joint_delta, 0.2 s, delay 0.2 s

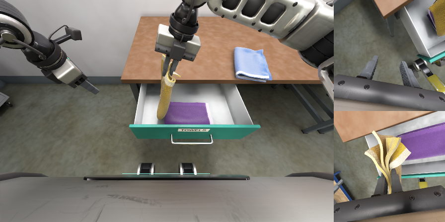R joints 89 24 -78 100 -85 87 -103, 418 -3 929, 0 26 -96, -3 -96 -26, 10. L joints 89 74 -84 126 -97 82 8, 396 273 892, 25 -7 -97, -68 -72 -13, 53. Torso joints 319. Base. Head 0 58. Camera 109 0 1178, 53 0 -85, 0 -100 0

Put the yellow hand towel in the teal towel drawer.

R488502494506486486489496 B500500500 E500500
